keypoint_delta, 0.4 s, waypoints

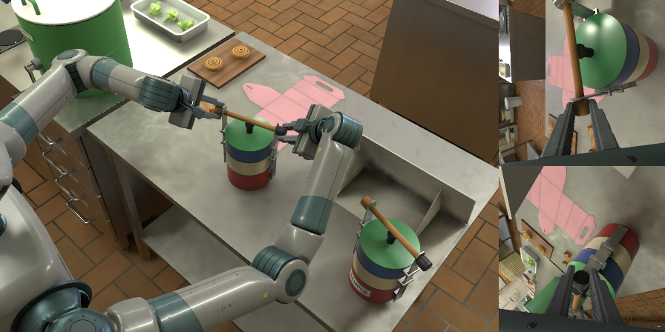R 101 934 916, -41 66 62, -38 50 -78, 25. L -83 928 998, 49 69 53, -31 71 -64, 24. Base. Camera 1163, 0 76 65, 100 -1 0

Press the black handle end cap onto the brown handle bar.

R494500503494504492502494507 L505500498507484514493518484 B500500500
